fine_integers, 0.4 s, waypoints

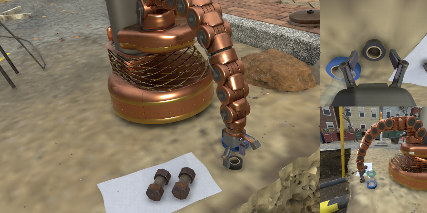R 628 -94 27, 0 0 -100, 10 -99 -1, 82. Camera 1241 -739 802, -75 43 -51, 55 82 -12
62817,-9419,2655,-31325,-1582,38,8201

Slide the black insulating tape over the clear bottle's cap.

62909,-9432,1473,-31336,-1571,-27,8199
